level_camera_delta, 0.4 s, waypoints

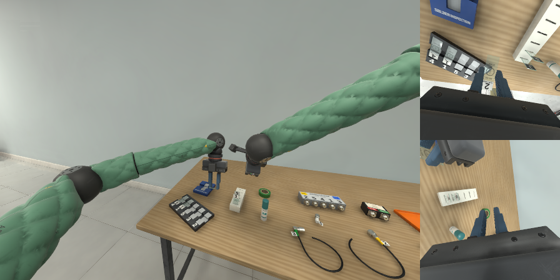R 174 277 562, 10 67 73, 22 -73 64, 18. L 19 382 580, -3 97 -24, 94 -5 -34, 25. Camera 495, 0 26 96, 100 0 0

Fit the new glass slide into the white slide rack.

R416519496498489502500 L517475530480484511494
